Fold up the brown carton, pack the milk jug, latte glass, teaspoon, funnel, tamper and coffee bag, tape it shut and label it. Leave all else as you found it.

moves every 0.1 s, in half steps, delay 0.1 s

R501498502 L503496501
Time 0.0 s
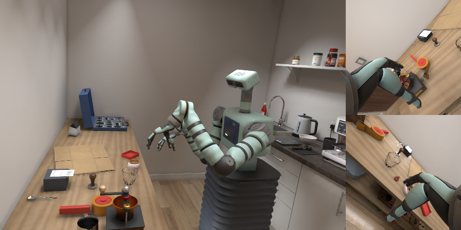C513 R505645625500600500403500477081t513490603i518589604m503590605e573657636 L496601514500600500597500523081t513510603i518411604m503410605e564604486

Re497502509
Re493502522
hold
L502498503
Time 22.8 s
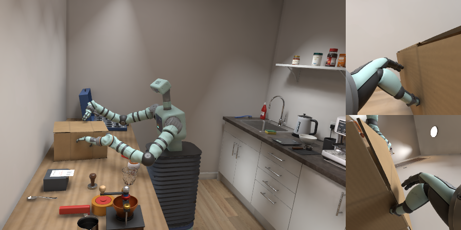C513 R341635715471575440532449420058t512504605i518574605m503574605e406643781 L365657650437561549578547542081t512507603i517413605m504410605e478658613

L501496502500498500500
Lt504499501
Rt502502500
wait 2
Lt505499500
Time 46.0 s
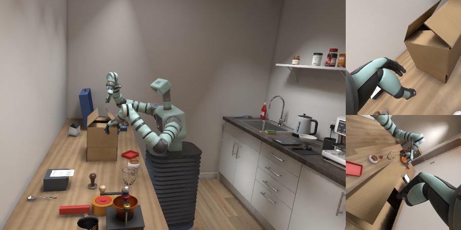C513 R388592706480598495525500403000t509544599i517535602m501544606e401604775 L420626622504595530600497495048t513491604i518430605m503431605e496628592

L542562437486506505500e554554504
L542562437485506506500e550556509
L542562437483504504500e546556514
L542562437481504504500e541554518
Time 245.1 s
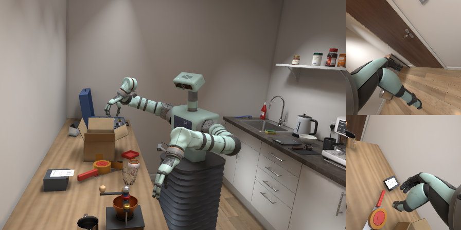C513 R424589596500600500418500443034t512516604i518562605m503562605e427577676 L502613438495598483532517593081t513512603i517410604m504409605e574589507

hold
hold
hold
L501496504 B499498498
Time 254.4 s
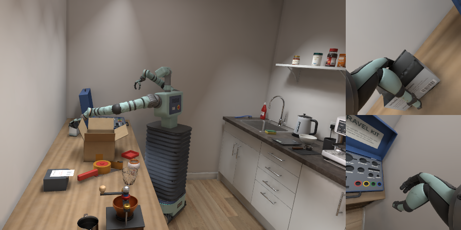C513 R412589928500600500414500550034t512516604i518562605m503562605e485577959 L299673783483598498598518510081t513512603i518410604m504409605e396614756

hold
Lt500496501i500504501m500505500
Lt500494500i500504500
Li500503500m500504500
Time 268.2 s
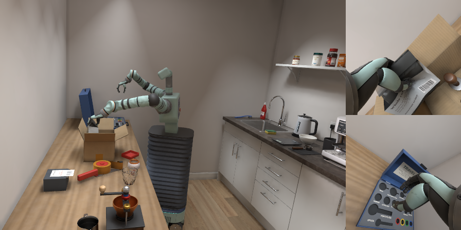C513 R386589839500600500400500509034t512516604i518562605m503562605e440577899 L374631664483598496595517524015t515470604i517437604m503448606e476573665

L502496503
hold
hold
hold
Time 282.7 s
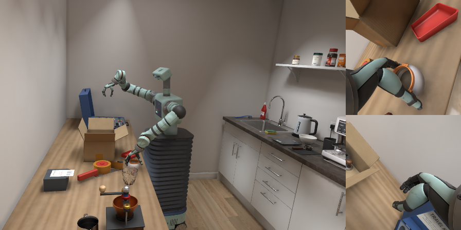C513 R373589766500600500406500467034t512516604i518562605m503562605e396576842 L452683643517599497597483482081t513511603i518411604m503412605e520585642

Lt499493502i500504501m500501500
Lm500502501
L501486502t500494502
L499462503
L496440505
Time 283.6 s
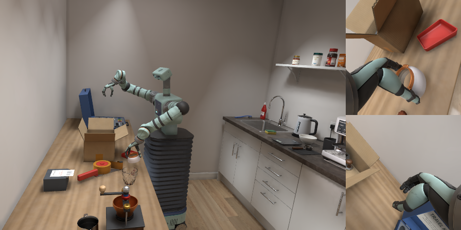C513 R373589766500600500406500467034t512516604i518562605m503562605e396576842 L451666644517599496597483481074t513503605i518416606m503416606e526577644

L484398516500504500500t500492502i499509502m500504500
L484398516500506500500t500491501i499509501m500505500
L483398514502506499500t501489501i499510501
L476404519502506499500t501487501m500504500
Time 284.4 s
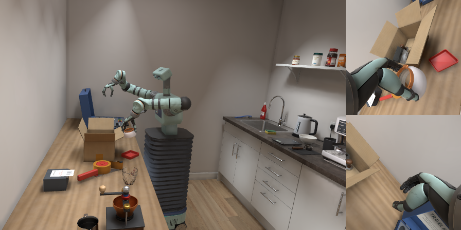C513 R373589766500600500406500467034t512516604i518562605m503562605e396576842 L439626652517598495595482474068t513500606i518419606m503419606e526572646

L423492560500506500500e411518486
L422504563498506501500e405520492
L422514563499506503500e407522498
L424520562
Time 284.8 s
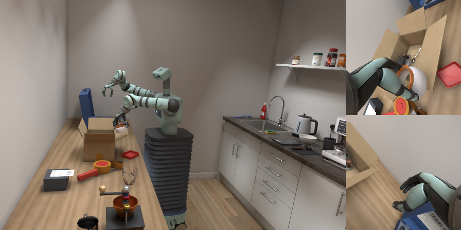C513 R373589766500600500406500467034t512516604i518562605m503562605e396576842 L419625666517598494593482469068t513500606i518419606m503420606e501577642

L424522562501504502500
L423524560501506502500
L423526560499506503500
L423524560499506503500
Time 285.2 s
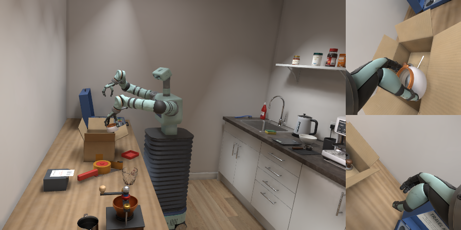C513 R373589766500600500406500467034t512516604i518562605m503562605e396576842 L403629678517598494592482466068t513500606i518419606m503420606e485581645

L423524560498506501500
L423524560498504501500
L423524560499504503500
L429522556502506503500
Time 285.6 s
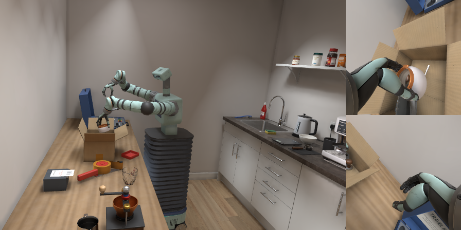C513 R373589767500600500406500467034t512516604i518562605m503562605e396576843 L385635691517598493591481462068t513500606i518419606m503420606e465586654

L438520547
L453516537499504503500
L468510524
L483504514
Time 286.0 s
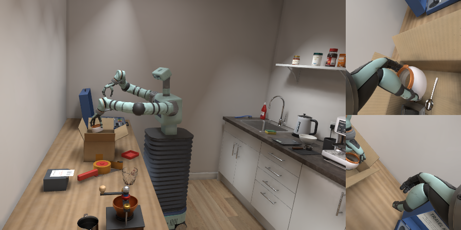C513 R373589767500600500406500467034t512516604i518562605m503562605e396576843 L370640702516598492589482458068t513500606i518419606m503420606e450592667

L496500505
hold
hold
hold
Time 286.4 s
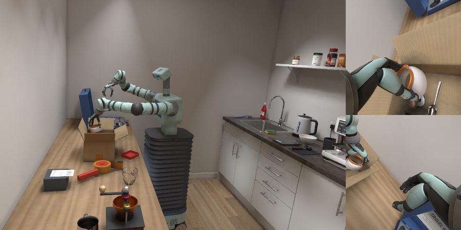C513 R373589767500600500406500467034t512516604i518562605m503562605e396576843 L368641703516598492589483458068t513500606i518419606m503420606e449592668

L502498499
L503500498
Lt501488501i498509501m501505501
hold
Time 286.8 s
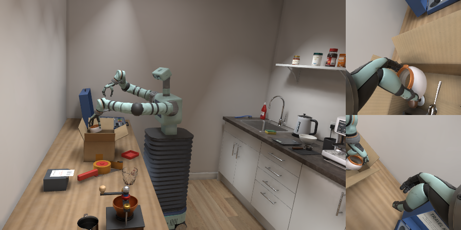C513 R373589767500600500406500467034t512516604i518562605m503562605e396576843 L368641703516598492589483458068t513500606i518419606m503420606e449592668

hold
L502534499
L501572497
L502584499e494544509
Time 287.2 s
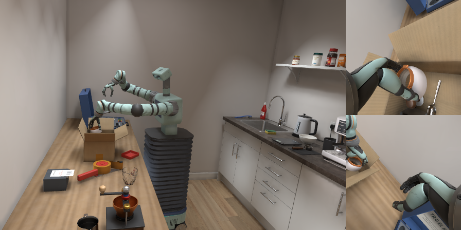C513 R373589767500600500406500467034t512516604i518562605m503562605e396576843 L368650703516598492589482458067t513500606i517420606m503420606e449597668

L502584499e495544511
L503586501e496550515
L503582501t499489501i500509501e497550517
L504572502e496544519
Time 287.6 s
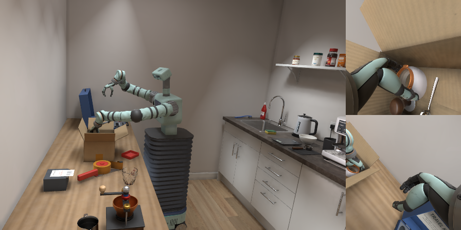C513 R373589767500600500406500467034t512516604i518562605m503562605e396576843 L368669702516598493589482458067t513500606i517420606m503420606e449607670

L504560502
L503544501
L504536499
L503530498t501482501m500504499
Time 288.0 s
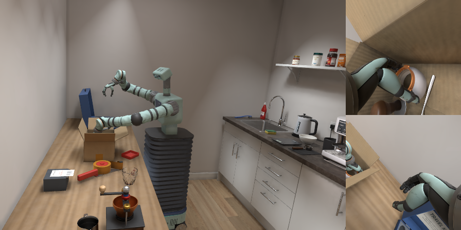C513 R374589767500600500406500467034t512516604i518562605m503562605e396576843 L368678703514599493590485458073t512505605i518420606m503419606e449612673

hold
L501522497
hold
Lt500482502i500512502m501508501
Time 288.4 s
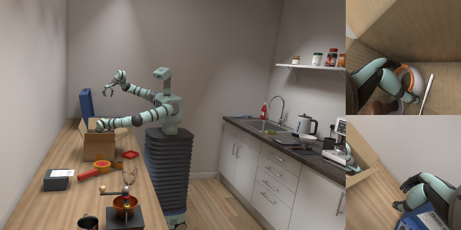C513 R373589767500600500406500467034t512516604i518562605m503562605e396577842 L367680703514599493590485458076t513505604i518417605m503416605e449614673

hold
L503496501500500500500
hold
hold
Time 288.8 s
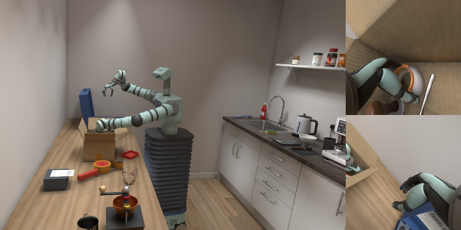C513 R373589767500600500406500467034t512516604i518562605m503562605e396576842 L367680703513599494590486458075t513504604i518417606m503416605e449614672

hold
hold
L503496501500500500500
hold
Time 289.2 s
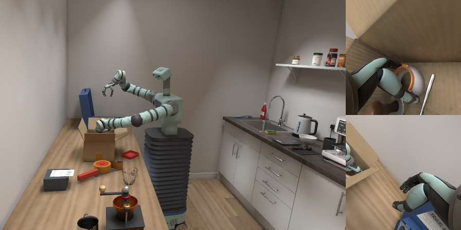C513 R373589767500600500406500467034t512516604i518562605m503562605e396576843 L367680703513599494590486458075t513504604i519417606m503416605e449613672

hold
hold
L503496501500500500500t500484502i498514501m501509500
hold
hold
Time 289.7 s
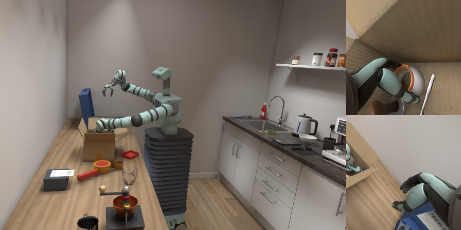C513 R373589767500600500406500467034t512516604i518562605m503562605e396576843 L367680703513599494590486458075t513504604i518417605m503416605e449613672

hold
Rt500497500i500503500m500503500 Lt500487502i499510502m501507501
Rt500491500i500509500m500509500 Lt500496501i500503501m500502500
Rt500486500i500514500m500514500 Lt500501500i500499500m500499500
Rt500483500i500517500m500517500 Lt500501500i500499500m500499500
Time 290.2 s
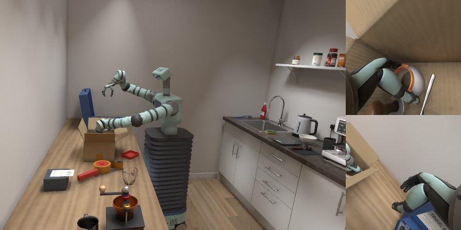C513 R373589767500600500406500467050t512509605i518571605m503571605e396576843 L367680703513599494590486458078t513506604i518415605m503414605e449613672

Rt501482499i500514500m500517500 Lt500501500i500499500m500499500
Rt501482497i500517497m500518498 Lt500502500i500499500m500498500
Rt500483493i500517493m500518494 Lt500505499i500496499m500495499
Rt497487494i500514493m500514494 Lt500505498i499495498m501494498
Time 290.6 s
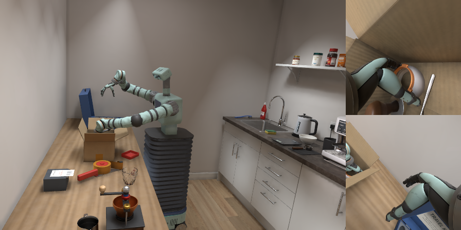C513 R373589767500600500406500467081t513489603i518589604m503590604e396576843 L367680703513599494590486458081t513509604i518413605m503412605e449613672

Rt497492495 Lm501497500
Rt501496498m500503498 Lt500501500i499500500m500500501
Rt502498499 L503494501499500498500i500499500
L503478501497500495500m500501500
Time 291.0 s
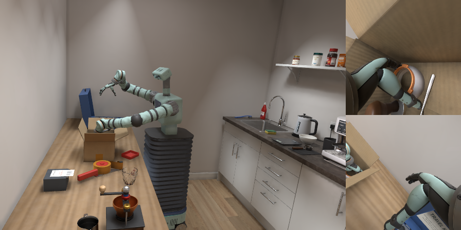C513 R373589767500600500406500467081t512479598i518600598m503601599e396576843 L367680703513599494590486458081t513513602i517411604m503408605e449613672

L504458499497500495500
L504438499
L504420499
L504408499
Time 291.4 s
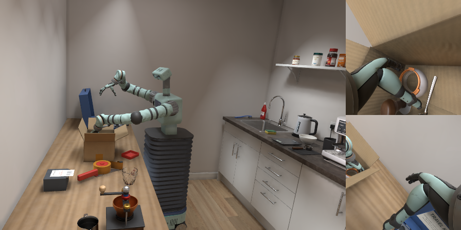C513 R373589767500600500406500467081t513478598i518600598m503601599e396576843 L368669702515598492589483458081t513512603i518411604m503409605e449608671

L503402501
L507404495
L514412488
L527426472501492502500
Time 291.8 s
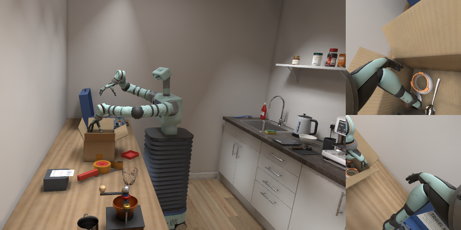C513 R373589767500600500406500467081t513478598i518600598m503601599e396576843 L369646701515599492589483458081t513512603i518411604m503409605e451595666

L542442455502482503500e540460456
L554456441502478506500e558464446
R508502497 L560464432502478506500
R527526486500494500500 L564468427502478506500
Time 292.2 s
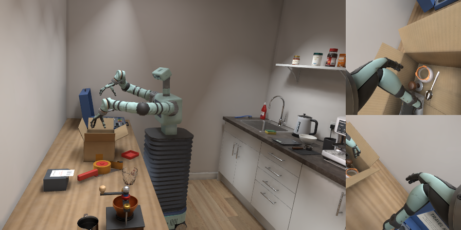C513 R373590766500600500406500467081t513478598i518600598m503601599e396576843 L380636689512599495595488472081t513512603i518411604m504409605e464587654

R546552476502488499500 L564468427501478504500
R553562471502488496500 L563468430501478504500
R553564471501488497500 L563470430502476506500
R554564473501486497500e490546478 L562470428502476506500
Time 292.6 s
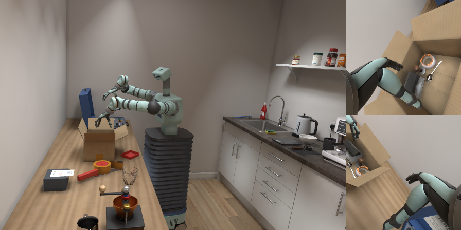C513 R384603760501600501409502458081t513478598i518600598m503601599e395582840 L394629673507600498599493490081t513512603i518411604m504409605e483582645

R556562472501486497500 L562468428501478504500
R556564472501486497500 L563468430501478504500
R554566473501488497500 L563468433501478504500
R554564473502488496500 L562466431501478504500
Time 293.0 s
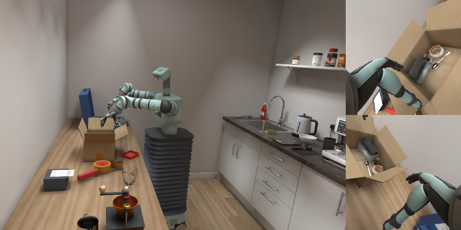C513 R396618754503600502414503449081t513478598i518600598m503601599e393591835 L408623657503600499600497507081t513512603i518411604m504409605e502577642

R550558473502488496500e496548466 L558470436501478504500
R530534484499492498500 L536480463499486503500
R511508498
L499496503500500500500
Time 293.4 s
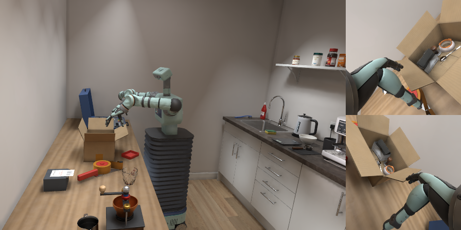C513 R403627750504600503417505444081t513478598i518600598m503601599e393598830 L416619648500600500598500517081t513512603i518411604m504409605e512575643

hold
hold
hold
hold
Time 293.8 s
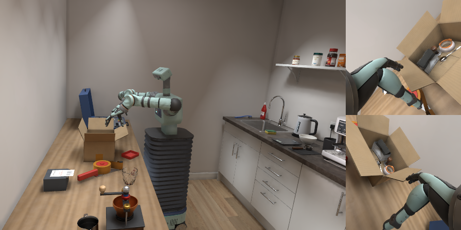C513 R403627750504600503417505444081t513478598i518600598m503601599e393598830 L416619648500600500598500517081t513512603i518411604m504409605e512575643

L502496503
R503496505 L501496504
hold
L501496504
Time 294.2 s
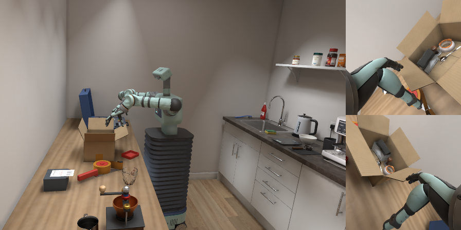C513 R403627750504600503417505444081t513478598i518600598m503601599e393597830 L416619648500600500598500517081t513512603i518411604m504409605e512575643

hold
hold
B500501500
B500505499
R501498502 B500512498
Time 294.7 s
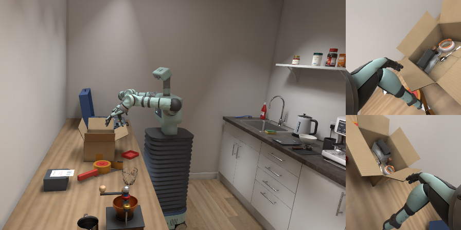C513 R403627750504600503417505444081t513478598i518600598m503601599e393597830 L415619648500600500599500517081t513512603i518411604m504409605e512575643

B499518498
B499523497
B499529496
B499535495
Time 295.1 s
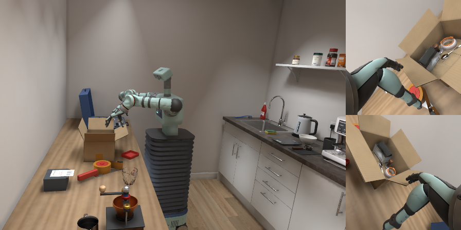C513 R406627743504600502417505445081t513478598i518600598m503601599e397597821 L418619641500600500599500516081t513512603i518411604m504409605e515575632

B499540494
B499544494
B499548493
B499553492
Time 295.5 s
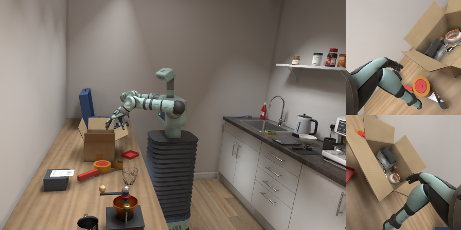C513 R411627730504600502416505446081t513478598i518600598m503601599e403597809 L421619627500600500599500515081t513512603i518411604m504409605e518575619

B498557492
B498561492
B499563491
B499566491
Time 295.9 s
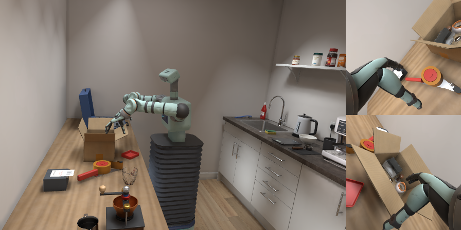C513 R420627705504600502414505448081t513478598i518600598m503601599e416597782 L427619603500600500599500512081t513512603i518411604m504409605e524575588

B498568490
B498570490
B498571490
B498571490
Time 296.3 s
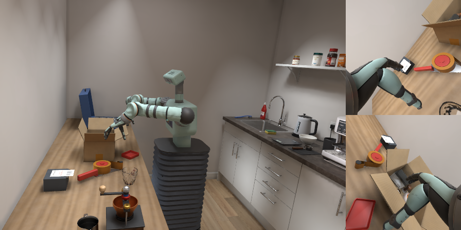C513 R429627679504600502413505451081t513478598i518600598m503601599e427597755 L433619576500600500600500509081t513512603i518411604m504409605e529575559

B499571490
B499570490
B498570490
B498569490
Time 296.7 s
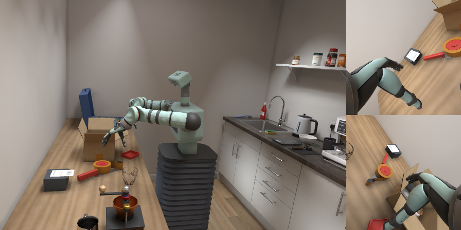C513 R437627651504600502411505454081t513478598i518600598m503601599e437597728 L438619548500600500600500506081t513512603i518411604m504409605e533575528

B498566491
B498564491
B499561491
B499558492
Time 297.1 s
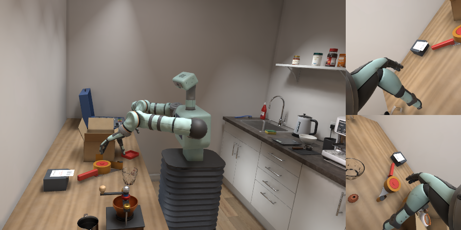C513 R444627625504600502410505456081t513478598i518600598m503601599e446597703 L442619522500600500600500503081t513512603i518411604m504409605e536575500

B499555493
B499551493
B499546493
B498541494
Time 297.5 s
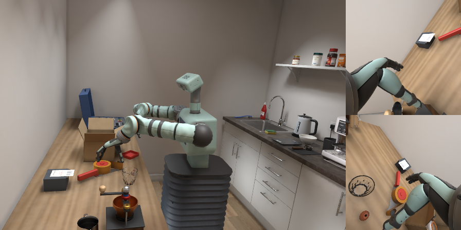C513 R448627606505600502409505458081t513478598i518600598m503601599e451597687 L444619504500600500600500501081t513512603i518411604m504409605e538575483

B499536495
B499530496
B499525497
B499519497
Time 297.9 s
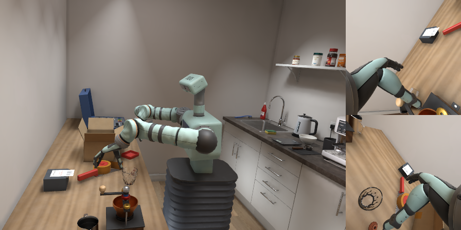C513 R452627591504600502409505460081t513478598i518600598m503601599e457598671 L445619488500600500600500499081t513512603i518411604m504409605e539575464

B500513498
B500508499
hold
hold
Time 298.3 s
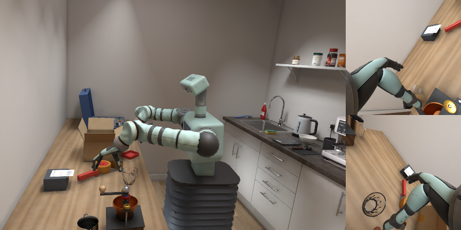C513 R453627586504600502408505460081t513478598i518600598m503601599e458597667 L446619484500600500600500499081t513512603i518411604m504409605e539575461

hold
hold
hold
R505530497
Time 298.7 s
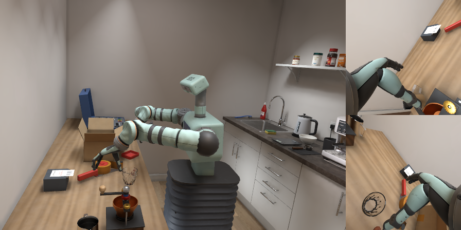C513 R453627587505600502408505460081t513478598i518600598m503601599e458597667 L446619484500600500600500498081t513512603i518411604m504409605e540575461

R508562497
R506572498
R506570498e511566498
R507562500e512562497
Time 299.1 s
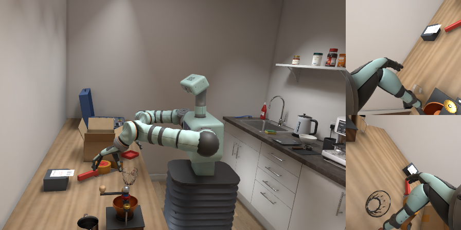C513 R453640585505600502408505460081t513478598i518600598m503601599e459610666 L446619484500600500600500499081t513512603i518411604m504409605e540575461

R506552498500500500500e512550499
R506538498
R504522499
R504510502
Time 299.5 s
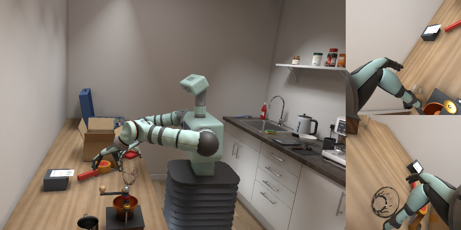C513 R454651585505600502408505460081t513478598i518600598m503601599e461618666 L446619484500600500600500499081t513512603i518411604m504409605e540575461

R502500503
hold
hold
R502528503
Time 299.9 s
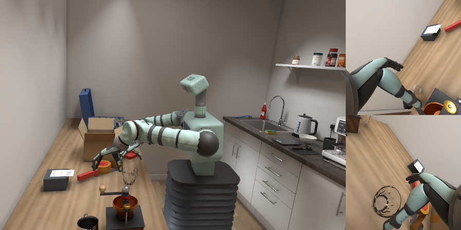C513 R454652585505600502408505460081t513478598i518600598m503601599e461618666 L446619484500600500600500499081t513512603i518411604m504409605e540575461

R501558504
R501562504
R502556503
R502548503
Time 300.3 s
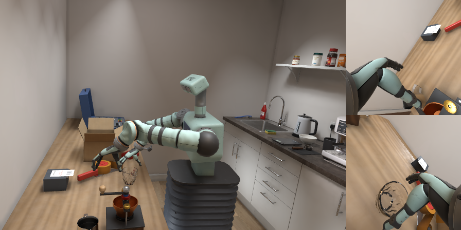C513 R454665585505600502408505460081t513478598i518600598m503601599e465627668 L446619484500600500600500499081t513512603i518411604m504409605e540575461

R502536503
R502518503
hold
hold
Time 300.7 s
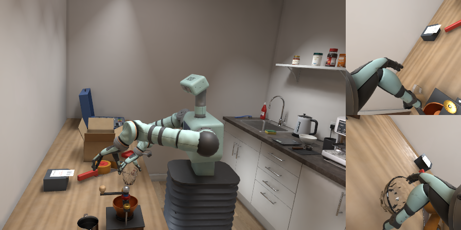C513 R454671585505600502408505460081t513478598i518600598m503601599e467631668 L446619484500600500600500499081t513512603i518411604m504409605e540575461

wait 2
Rt500502501i500495503m500497502
Rt500506503i500493504m500495503
Ri500493504m500495504
Ri500497502m500495503
Ri500500499m500494503
